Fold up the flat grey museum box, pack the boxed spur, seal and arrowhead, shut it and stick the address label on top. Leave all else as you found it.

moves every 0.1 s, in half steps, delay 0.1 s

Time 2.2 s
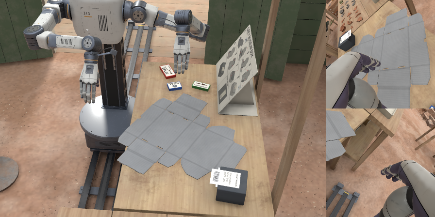C541 R420792615500600500491500400096t515488623i521606624m504606625r487607622l472604602e346755674 L516779654500600500509500600096t515512623i521394624m504394625r487393622l472396602e548783735

hold
R500498500 L500498500
R500492500e500492500 L500492500e500492500
R500482500e500482500 L500482500e500482500
R500472500e500472500 L500472500e500472500
R500464500e500464500 L500464500e500464500
R500456500e500456500 L500456500e500456500
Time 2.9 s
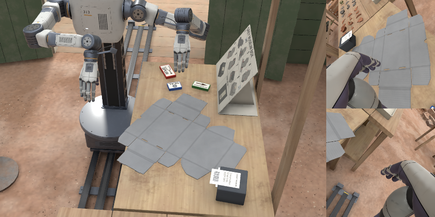C541 R420788615500600500491500400096t515488623i521606624m504606625r487607622l472604602e346750674 L516776654500600500509500600096t515512623i521394624m504394625r487393622l472396602e548778735

R500448500e500450500 L500448500e500448500
R500440500e500446500 L500442500e502442499
R500444500e500446500 L500444500e502444499
R500446500e500448500 L500446500e502446499
R500452500e500452500 L500450500e500452500
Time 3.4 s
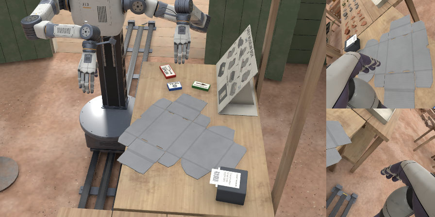C541 R420775615500600500491500400096t515488623i521606624m504606625r487607622l472604602e347738674 L516763654500600500509500600096t515512623i521394624m504394625r487393622l472396602e548765735

R500452500e500452500 L500452500e500452500
R500452500e500452500 L500452500e500452500
R500456500e500454500 L500456500e500456500
R500456500e500456500 L500456500e500458500
R500458500e500458500 L500458500e500458500
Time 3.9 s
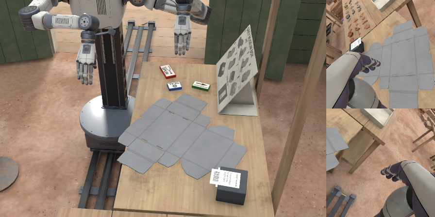C541 R420764615500600500491500400096t515488623i521606624m504606625r487607622l472604602e347727674 L516751654500600500509500600096t515512623i521394624m504394625r487393622l472396602e548754735

R500458500e500458500 L500458500e500458500
R500458500e500458500 L500458500e500458500
R500456500e500456500 L500456500e500456500
R500456500e500456500 L500456500e500456500
R500456500e500456500 L500456500e500456500
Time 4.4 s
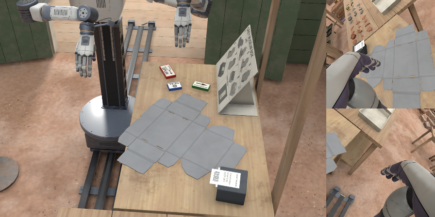C541 R420753615500600500491500400096t515488623i521606624m504606625r487607622l472604602e347716674 L516741654500600500509500600096t515512623i521394624m504394625r487393622l472396602e548743735

R500458500e500458500 L500458500e500458500
R500460500e500460500 L500462500e498460501
R500456500e500454500 L500456500e500456500
R500458500e500456500 L500458500e500458500
R500458500e500458500 L500458500e500458500
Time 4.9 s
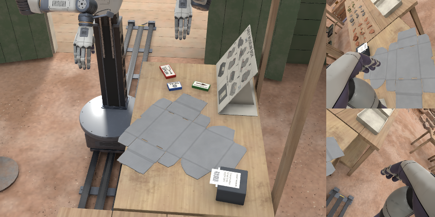C541 R420743615500600500491500400096t515488623i521606624m504606625r487607622l472604602e347706674 L516730654500600500509500600096t515512623i521394624m504394625r487393622l472396602e548733735

R500460500e500460500 L500458500e500458500
R500456500e500456500 L500454500e500456500
R500456500e500456500 L500456500e500456500
R500456500e500456500 L500458500e500458500
R500460500e500460500 L500460500e500460500
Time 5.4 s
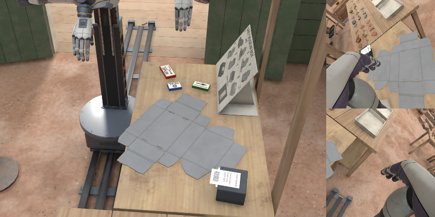C541 R420733615500600500491500400096t515488623i521606624m504606625r487607622l472604602e347695674 L516720654500600500509500600096t515512623i521394624m504394625r487393622l472396602e548723735

R500460500e500460500 L500460500e500460500
R500458500e500460500 L500458500e500458500
R500458500e500458500 L500458500e500458500
R500460500e500458500 L500458500e500460500
R500464500e500462500 L500464500e498464501
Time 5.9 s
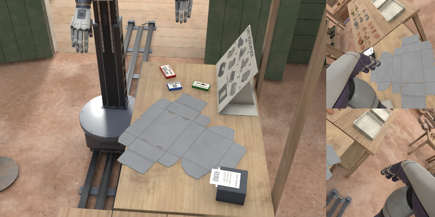C541 R420723615500600500491500400096t515488623i521606624m504606625r487607622l472604602e347686674 L516710654500600500509500600096t515512623i521394624m504394625r487393622l472396602e548713735

R500472500e497466499 L500472500e496472502
R500482500e500474500 L500482500
R500492500e500488500 Le498492501
hold
hold
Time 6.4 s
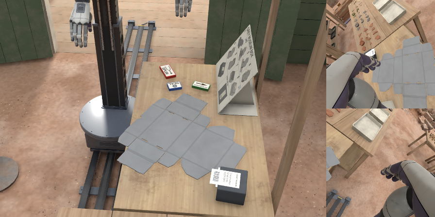C541 R420718615500600500491500400096t515488623i521606624m504606625r487607622l472604602e346681674 L516705654500600500509500600096t515512623i521394624m504394625r487393622l472396602e548709735

hold
hold
hold
B502500503
B505500509
B510500516
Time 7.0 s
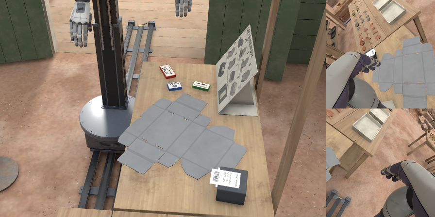C541 R420718615500600500491500400096t515488623i521606624m504606625r487607622l472604602e347681674 L516705655500600500509500600096t515512623i521394624m504394625r487393622l472396602e548709735

B515500523
B520500529
B525499536
B529498542
L499500498 B534497548
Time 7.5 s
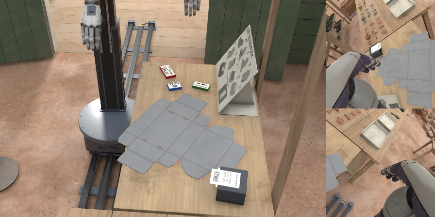C541 R434718608500600500500500400096t515488623i521606624m504606625r487607622l472604602e355681660 L526705656500600500500500600096t515512623i521394624m504394625r487393622l472396602e550709739

B539496554
B544493559
B549490564
B552488568
B556484573
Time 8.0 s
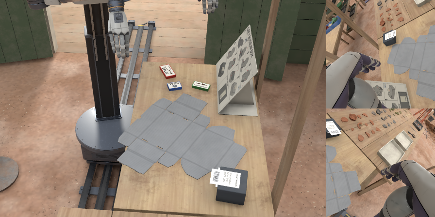C541 R467718593500600500523500403096t515488623i521606624m504606625r487607622l472604602e381681621 L545705660500600500477500597096t515512623i521394624m504394625r487393622l472396602e549709747

B559479576
B561474579
B562469581
B562465583
B563460586
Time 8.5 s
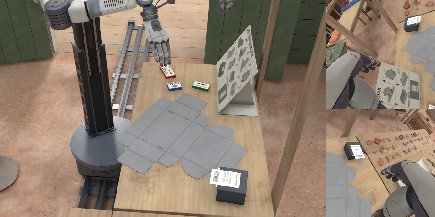C541 R503718580500600500550500413096t515488623i521606624m504606625r487607622l472604602e412681582 L559705668500600500450500587096t515512623i521394624m504394625r487393622l472396602e537709752

B561455587
B559451588
B554448587
B549446585
B545445584
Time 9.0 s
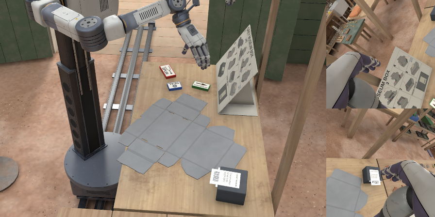C541 R532718577500600500573500431096t515488623i521606624m504606625r487607622l472604602e440681555 L561705676500600500427500569096t515512623i521394624m504394625r487393622l472396602e516709751

B540443583
B534443580
B529446576
B525448574
B519451570
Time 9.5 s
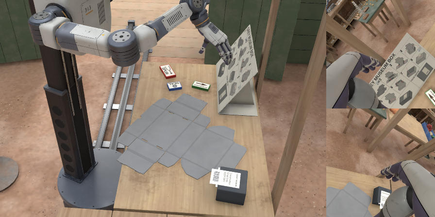C541 R550718582500600500590500456096t515488623i521606624m504606625r487607622l472604602e469681535 L548705686500600500410500544096t515512623i521394624m504394625r487393622l472396602e484709745

B515454565
B512458561
B508462556
B506467549
B504472543
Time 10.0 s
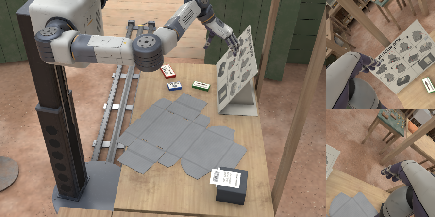C541 R555718594500600500598500479096t515488623i521606624m504606625r487607622l472604602e487681529 L528705694500600500402500521096t515512623i521394624m504394625r487393622l472396602e452709736

B502477537
B502481532
B501485525
B500489518
B500494510
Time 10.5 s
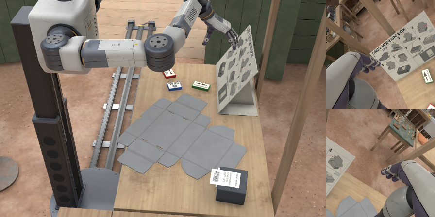C541 R554718603500600500600500492096t515488623i521606624m504606625r487607622l472604602e497681529 L514705699500600500400500508096t515512623i521394624m504394625r487393622l472396602e433709729

hold
hold
hold
hold
hold
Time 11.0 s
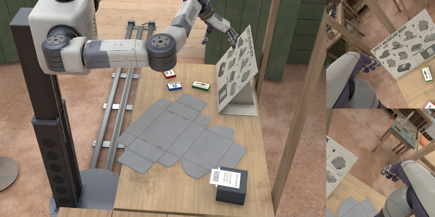C541 R554718604500600500600500493096t515488623i521606624m504606625r487607622l472604602e497681529 L513705699500600500400500507096t515512623i521394624m504394625r487393622l472396602e432709729

hold
hold
Li499500500m500508500r500503501
Li497500500m500530494r500525500l501510505
Li495500500m501553474r501555484l504540505
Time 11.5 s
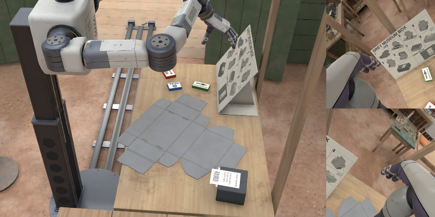C541 R554718604500600500600500493096t515488623i521606624m504606625r487607622l472604602e497681529 L513705699500600500400500507096t515512623i521394624m504395625r487394622l472396602e432709729

Li495500500m502552453r502560458l507562484
Lm502532456r503540446l506553457
Lr501514460l503526455
Lr501502483l500504472
Lr500500495l500500493
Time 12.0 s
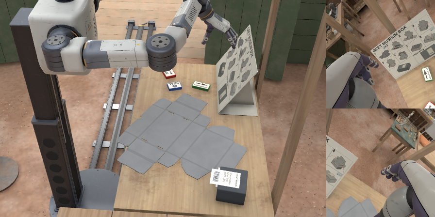C541 R554718604500600500600500493096t515488623i521606624m504606625r487607622l472604602e497681529 L513705699500600500400500507072t515512623i515395624m506456575r490460569l479462566e432709729

Ll501500498
Ri499500500m500495500r500499500 Ll501500498
Ri497500500m500471496r500482501l500495503
Ri495500500m501446477r501452490l503467506
Ri495500500m502446460r502437461l507440489
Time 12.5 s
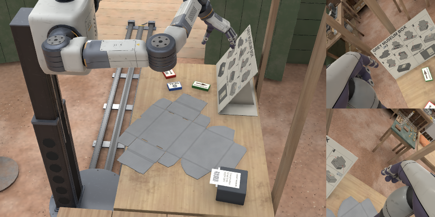C541 R554718604500600500600500493088t515488623i518605624m504577620r488586622l472595607e497681529 L513705699500600500400500507072t515512623i515395624m506457575r490460566l479461560e432709729

Rm502467455r502454449l507441460
Rm501489470r502480458l502468454
Rr501497482l501494468
Rl501501491
Rr500501496l501501496
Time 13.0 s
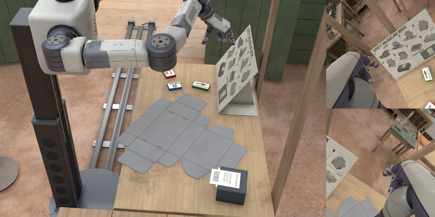C541 R554718604500600500600500493072t515488623i515605624m506544575r490539570l478539562e497681529 L513705699500600500400500507072t515512623i515395624m506457575r490460566l479461560e432709729

Rr500501496
Rr500500498l500500498 L501504497
Rr500500499l500500499 L504510494498500501500
Rr500500499 L508520488499500503500e507508497
L514528483497502503500e511512495
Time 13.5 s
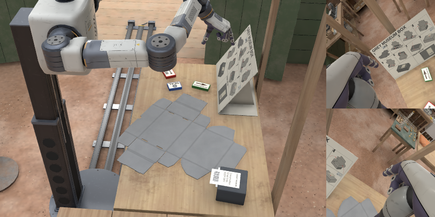C541 R554718604500600500600500493072t515488623i515605624m506544575r490540567l479539560e497681529 L513706699500600499400500507072t515512623i515395624m506457575r490460566l479461560e432709729

L517536475498502505500e515514493
L519544469496502506500e516514492
L521552459496504506500e517520490
L522558452494506507500e521524488
L522562443496506506500e526524486
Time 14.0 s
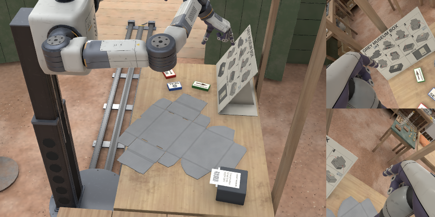C541 R554718604500600500600500493072t515488623i515605624m506544575r490540566l479539560e497681529 L518718690494600497401494510072t515512623i515395624m506457575r490460566l479461560e436713727

L521566435497508508500e530526484
L521570426497510508500e533528480
L519570418497512508500e536526479
L514574412497512508500e536522479
L509572405499514507500e539516480
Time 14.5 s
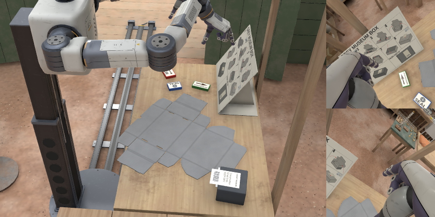C541 R554718604500600500600500493072t515488623i515605624m506544575r490540566l479539560e497681529 L522734672487599495402488518072t515512623i515395624m506457575r490460566l479461560e444719722

L505570401499516507500e542516476
L499566399500518504500e543518474
L493566400500518504500e543514474
L486564403503520505500e544508475
L480560405504520505500e545504474
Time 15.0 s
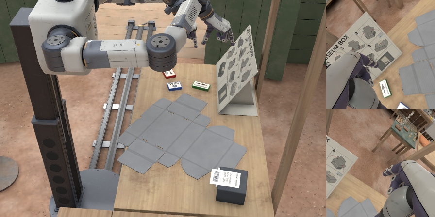C541 R554718604500600500600500493072t515488623i515605624m506544575r490540566l479539560e497681529 L522751648481598498407482532072t515512623i515395624m506457575r490460566l479461560e455723716

L476556410505520502500e543502474
L472552416505520502500e541500474
L470548426505520502500e537498476
L470546435505518502500e537496476
L469542444504516500500e533494480
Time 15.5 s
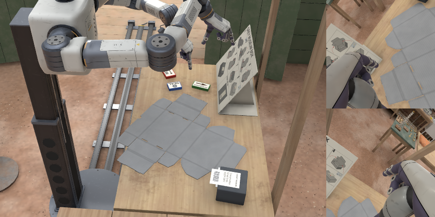C541 R554718604500600500600500493072t515488623i515605624m506544575r490540566l479539560e497681529 L516762631480598506413479545072t515512623i515395624m506457575r490460566l479461560e463723711

L471536452504516500500e529494482
L473530462504514500500e524494485
L477526469504512500500e521492488
L480522476503510501500e517492490
L486516484503508501500e512496492
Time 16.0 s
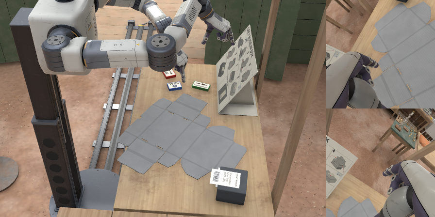C541 R554718604500600500600500493072t515488623i515605624m506544575r490540566l479539560e497681529 L509771620480597513419476554072t515512623i515395624m506457575r490460566l479461560e471721706

L491510491e506498495
hold
hold
hold
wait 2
R497506503505500502500
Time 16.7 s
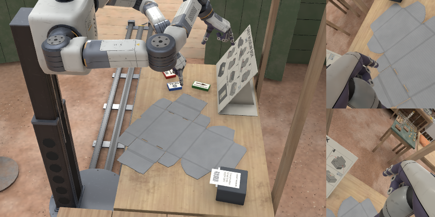C541 R554718604500600500600500493072t515488623i515605624m506544575r490540566l479539560e497681529 L508772619480597514420476556072t515512623i515395624m506457575r490460566l479461560e472721705

R491512509512500508500
R483520515521502512500e499516483
R476526520531504519500e497516475
R468532526540506524500e496526469
R458532533549508530500e496534462
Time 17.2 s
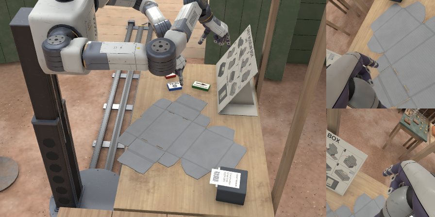C541 R549723609489597519599513493072t515488623i515605624m506544575r490540566l479539560e497685525 L508772619480597514420476556072t515512623i515395624m506457575r490460566l479461560e472721705

R451526538559510537500e492540455
R443518540567514544500e488550450
R440504537573520552500e485554448
R436492532577528561500e479556441
R439476526580532569500e473562437
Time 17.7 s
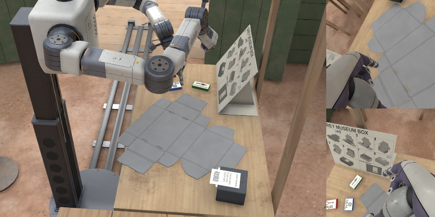C541 R536725619466569564588547496072t515488623i515605624m506544575r490540566l479539560e495693516 L508772619480597514420476556072t515512623i515395624m506457575r490460566l479461560e472720705

R447458514585538578500e467564434
R460442499587542588500e459566431
R475434479587546596500e453560427
R492428455586548605500e444562427
R510434431587550612500e437558426
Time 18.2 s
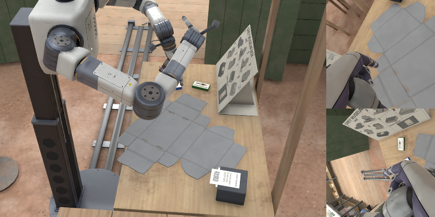C541 R527710621476486596540589523072t515488623i515605624m506544575r490540566l479539560e487708500 L508772619480597514420476556072t515512623i515395624m506457575r490460566l479461560e472721705

R529446410586550619500e429558427
R542466390583550622500e423552430
R549492373582550625500e418546432
R549522363581550628500
R542552357579550628500
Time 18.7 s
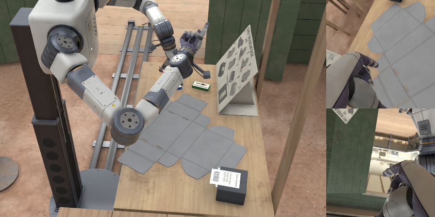C541 R539701591565446554476552582072t515488623i515605624m506544575r490540566l479539560e466721480 L508772619480597514420476556072t515512623i515395624m506457575r490460566l479461560e472721705

R526580356575552628500
R507602362571552624500
R483620369567552621500
R460630380563554616500
R437634393556556611500
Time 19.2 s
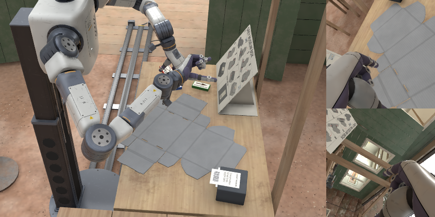C541 R541728557597524503503479598072t515488623i515605624m506544575r490540566l479539560e445722466 L508772619480597514420476556072t515512623i515395624m506457575r490460566l479461560e472721705

R414630405549556605500e423486463
R397622420542554600500e430482468
R384610430535552594500e438474471
R376594443527550587500e449468475
R373578451519548579500e455468479
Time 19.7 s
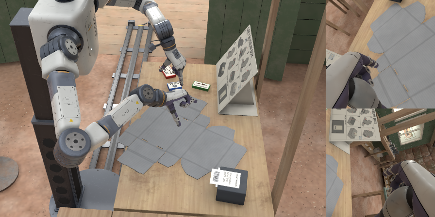C541 R514759537546588488564476573072t515488623i515605624m506544575r490540566l479539560e428717458 L508772619480597514420476556072t515512623i515395624m506457575r490460566l479461560e472721705

R375562459513544571500e461468483 L500500500
R383548466507538563500e469470486
R395536474506532555500e474472488
R410524478502528547500e481478491
R428516483500522538500
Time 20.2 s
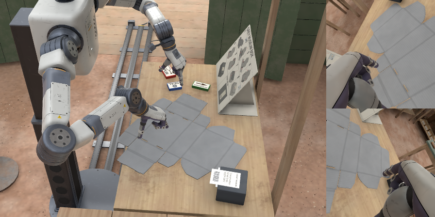C541 R485771529493599489587511547072t515488623i515605624m506544575r490540566l479539560e420709454 L508772619480597514420476556072t515512623i515395624m506457575r490460566l479461560e472721705

R444510489499516527500
R461506492499510518500
R479502497
R493502499500502504500
hold
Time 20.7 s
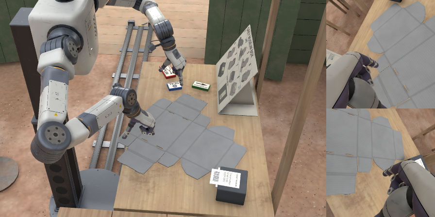C541 R476772527479597490588524540072t515488623i515605624m506544575r490540566l479539560e418707453 L508772619480597514420476556072t515512623i515395624m506457575r490460566l479461560e472721705

hold
hold
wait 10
R502502499t500501501i500498501 L502504499t500499501i500502501
R506520499t500512501i500483499 L511520499t500488501i500517499
R513538500 L522538499
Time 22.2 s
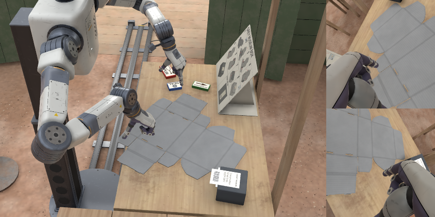C541 R476772527478597490589524540071t515488623i515604624m506544575r490540566l479539560e419708454 L508772619480597514420476556071t515512623i515396624m506457575r490460566l479461560e472721705

R518550501t500514501i500486496 L529550500t500486501i500514496
R520552500500498500500i501487483 L530552499i501513483
R520552500t500504498i501489485 L530554499t500497498i501511485
R515552500t500505493i501491488 L530552499t500495493i501509488
R516552501t500510486i500498497 L530552499t500490486i500502497
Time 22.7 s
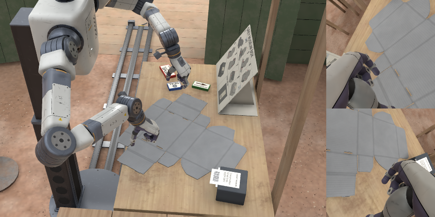C541 R480784527478597490588524541041t515504624i516577609m506544575r490540566l479539560e421716456 L515784619480597514421476556041t515496624i516423609m506457575r490460566l479461560e472726702

R518552501t500511483i500498499 L529552500t500489483i500502499
R520552500t501510487i500499500 L529552500t501490487i500501500
R518552501t500502503i501495499m500500498r500500499l500500499 L531552501t500498502i501505499m500500499l500499499
R518552501t500498502i500499500m500500499r500501500l501500500 L530552499t500502502i500501500
R517552499t500502498i500498500r500501500 L529552500t500497498i500502500e510514478
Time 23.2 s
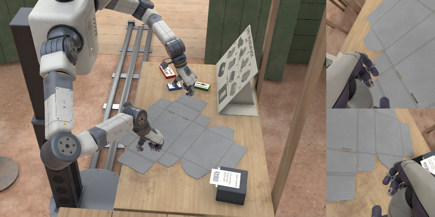C541 R484797527478597490588524541026t516517611i517573607m506544574r490540566l479539559e422724460 L522797619480597514421476556027t516483610i517427607m506457574r490460566l479461560e473731697

R517552499t501510492i501495498m500500498r500500498l500500499 L528552498t501489493i501506498m500500498r500499498l500500498
R518552501500498500500t500502496i500501500m500500501r500499500l500500501 L530552499t500498496i500499500m500500501r500499500l500501500
R518550501t500500499 L530552499t500500499i500498500m500500501r500500501
R520550500r500500501l500500501 L530552499i499495501l500500501
R520552500499500498500 L530552499t500501500
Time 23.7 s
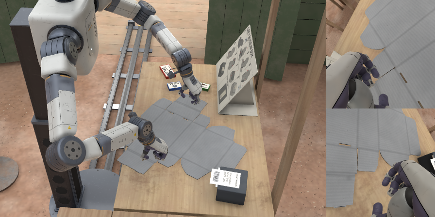C541 R489809527478597490588525541023t516520606i517573607m506544574r490540566l479539560e424731464 L529810619480597514421476556023t516480606i517427607m506457574r490460566l478461559e475735691

R518552501 L530550499
R518552501 L530550499
R517548499 L528548498
R511532499 L518534501
hold
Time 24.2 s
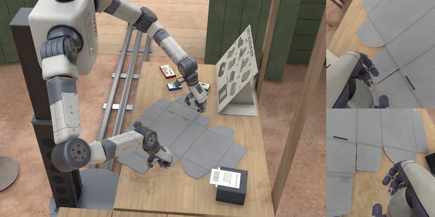C541 R493822527478597490588524541024t516520606i517574607m506544575r490540566l479539560e427737469 L536822618480597514421476556024t516480606i516426607m506457574r490460566l478461560e477738683

hold
hold
hold
Li503505503
hold
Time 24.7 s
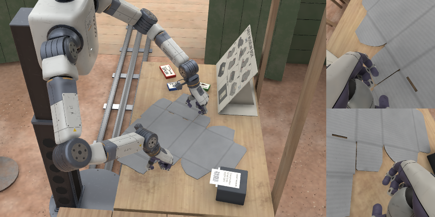C541 R493822527478597490588524541024t516520606i517574607m506544575r490540566l479539560e427737469 L536822618480597514420476556024t516480606i516426607m506457574r490460566l478461560e477739683

hold
R500500500 Li503490503
Li503490503
Li503489502
Li502489501
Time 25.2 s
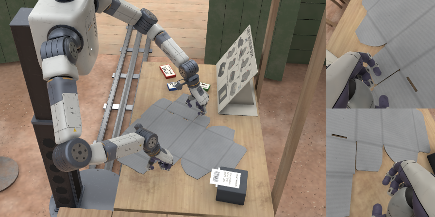C541 R493822527478597490588524541024t516520606i517574607m506544575r490540566l479539560e427737469 L536822618480597514420476556026t516480606i521422612m506457574r490460566l478461560e477739683

Li501489501
Li501489500
Li501489500
Li501489499
Li500489498
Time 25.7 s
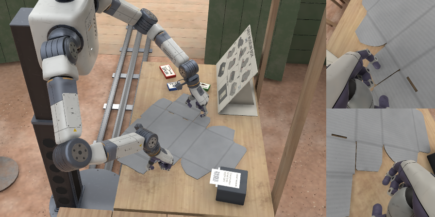C541 R493822527478597490588524541024t516520606i517574607m506544575r490540566l479539560e427737469 L537822618480597514420476556035t516481606i523405613m506457574r490460566l478461560e477739683

Li500488498
Ri503495503 Li500489497
Li501489497
Ri503495503 Li501490497
Ri503510503
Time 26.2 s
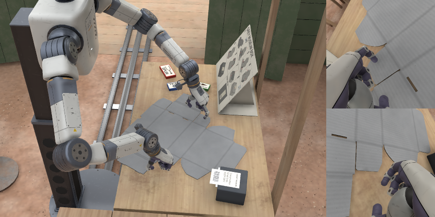C541 R493822527478597490588524541022t516520607i519570610m506544575r490540566l479539560e427737469 L537822618480597514420476556044t516480606i524387610m506457574r490460566l478461560e477739683

Ri503510503 Li501494499
Ri502511503 Li500495499
Ri501511502 Li500496499
Ri501511501 Li500496499
Ri501511501 Li500496499
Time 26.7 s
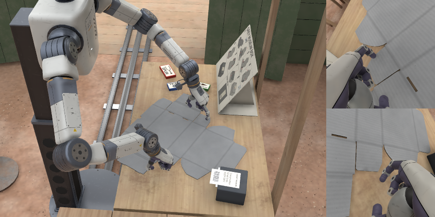C541 R493822527478597490588524541028t516520607i522582614m506544575r490540566l479539560e427737469 L537822618480597514420476556048t516480606i525379608m506457574r490460566l478461560e477739683

Ri501511500
Ri501512499 Li500497499
Ri501512499 Li501497499
Ri501512498 Li501497499
Ri501512497 Li500497499
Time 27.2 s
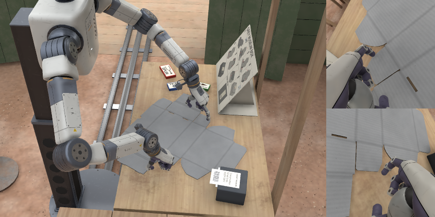C541 R493822527478597490588524541039t516520607i524603614m506544575r490540566l479539560e427737469 L537822618480597514420476556051t516480606i525373606m506457574r490460566l478461560e477739683

R500502500i501512497 L500502500i500497499
R500506500i501511496 L500506500i500497499
R500508500i500510496 L500508500i500497499
R500508500i500508497 L500508500i500497499
R501506502i500506498 L500506500i500497498
